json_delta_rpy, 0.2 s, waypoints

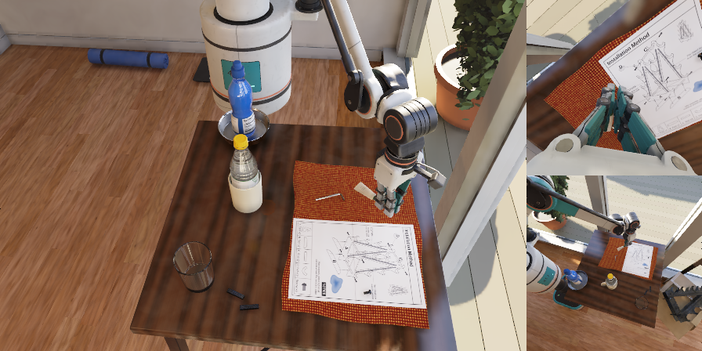R 632 445 75, -2 1 -100, 71 -71 -2, 7. Camera 1258 295 853, -65 -14 -75, -16 99 -5

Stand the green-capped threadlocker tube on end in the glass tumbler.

{"arm": {"position": {"x": 20.5, "y": -34.2, "z": 13.2}, "rotation": {"roll": 6.0, "pitch": -1.8, "yaw": -0.6}, "grip": 0.00}}
